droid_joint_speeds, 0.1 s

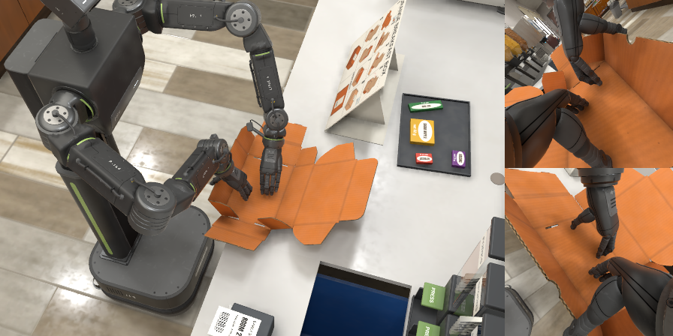R joints 81 27 -113 110 54 -65 82, 414 -42 931, -33 -7 -94, 92 21 -34, 81, tips 13 -15 102, 18 88 105, 3 90 105, -11 90 102, -24 88 86. L joints 95 15 -146 81 12 17 75, 504 37 903, 1 -3 -100, -13 99 -3, 81, tips 12 9 103, 18 -89 104, 3 -90 105, -11 -90 102, -24 -88 86. Torso joints 839. Base. Camera 789 -848 2323, -20 53 -83, 95 30 -3

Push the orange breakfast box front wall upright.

[0.00, 0.01, 0.00, 0.02, -0.01, -0.01, 0.01, 0.07, 0.000, 0.000, 0.000, 0.000, 0.000, 0.000, 0.000, 0.000, 0.000, 0.000, 0.000, 0.000, 0.000, 0.000, 0.000, 0.18, 0.01, -0.04, 0.16, 0.02, -0.02, 0.07, 0.13, 0.000, 0.000, 0.000, 0.000, 0.000, 0.000, 0.000, 0.000, 0.000, 0.000, 0.000, 0.000, 0.000, 0.000, 0.000, 0.000, 0.000, 0.000, 0.00]
